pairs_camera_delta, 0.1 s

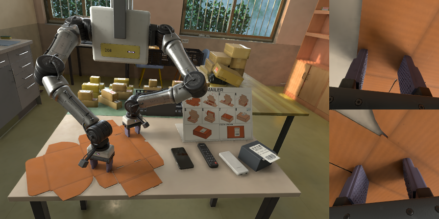R -266 239 848, -9 89 45, -98 -17 13, 56. L -175 124 1091, -9 89 45, -78 22 -58, 50. Base. Camera 1436, 9 -89 -45

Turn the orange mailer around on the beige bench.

R: position x=-3 y=+5 z=+4 rotation rx=+0.1 ry=+0.1 rz=+0.1 grip=-36 | L: position x=+0 y=+5 z=+2 rotation rx=-0.1 ry=-0.3 rz=-0.2 grip=-36 | base forward=+0 left=+0 turn_left=+0.0
